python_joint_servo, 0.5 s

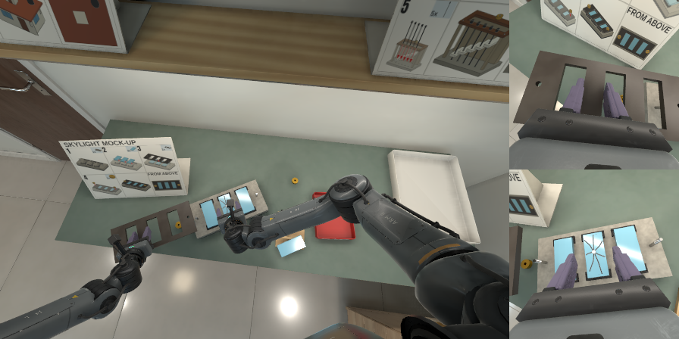R joints 44 14 -110 81 9 -66 -80, 439 5 110, 67 1 -74, 2 -100 0, 66. L joints 64 51 -139 95 25 -42 -76, 460 336 132, 70 1 -71, 2 -100 0, 38. Torso joints 667. Base. Camera 215 -21 976, 37 -14 -92, -36 -93 0
right.servo_j([0.760, 0.246, -1.917, 1.414, 0.158, -1.158, -1.393])
right.gripper.move(0.066)
left.servo_j([1.125, 0.885, -2.422, 1.652, 0.438, -0.726, -1.330])
left.gripper.move(0.038)
torso.move(0.667)
base.move(0.000, 0.000, 0.000)

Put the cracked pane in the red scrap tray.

right.servo_j([0.743, 0.214, -1.919, 1.329, 0.156, -1.107, -1.383])
left.servo_j([1.128, 0.888, -2.424, 1.654, 0.441, -0.722, -1.329])
left.gripper.move(0.027)
